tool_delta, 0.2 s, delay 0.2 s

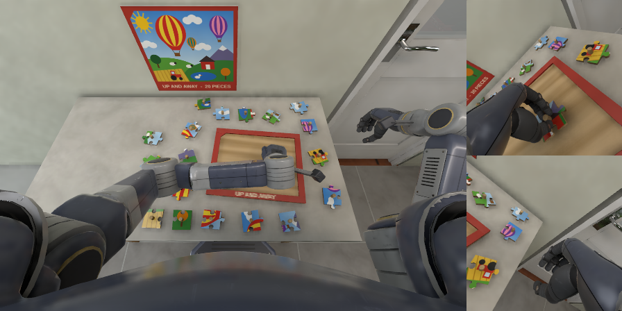R 432 501 345, 0 100 0, 0 0 100, 27, tips 15 26 124, 21 68 126, 4 68 125, -12 69 122, -28 70 109. L 144 592 269, 0 100 0, -22 0 -98, 5, tips 15 -36 124, 24 -56 125, 6 -56 125, -10 -41 61, -22 -40 55. Base. Head 0 62. Camera 636, 0 88 47, 100 0 0

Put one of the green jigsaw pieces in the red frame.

R500500500500500500499t500500500i500500500m500500500r500500500l500501500 L499501500501501499495t500498500i500502499m500501499r500501501l500500500 B500500500
